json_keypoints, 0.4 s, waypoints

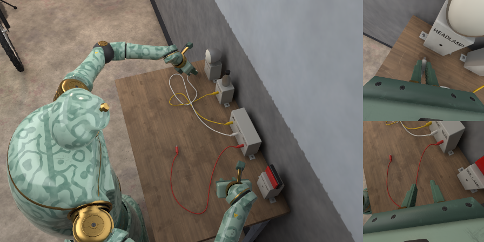R 537 -149 146, 13 59 -80, 97 -22 0, 34. L 627 477 36, 58 7 -81, 24 -97 8, 11. Base. Camera 241 -531 1226, 17 52 -84, 95 -30 0
{"right": {"points": [521.3, -220.0, 241.6, 510.9, -143.4, 145.9, 563.7, -155.6, 145.7]}, "left": {"points": [557.5, 468.4, 133.4, 631.0, 462.2, 37.5, 623.6, 492.3, 35.0]}, "base": [0.0, 0.0, 0.000]}

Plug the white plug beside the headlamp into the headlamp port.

{"right": {"points": [521.5, -219.9, 241.4, 511.0, -143.4, 145.7, 563.8, -155.6, 145.5]}, "left": {"points": [555.1, 487.2, 140.6, 637.1, 459.6, 56.9, 635.8, 478.9, 51.6]}, "base": [0.2, 0.0, 0.000]}
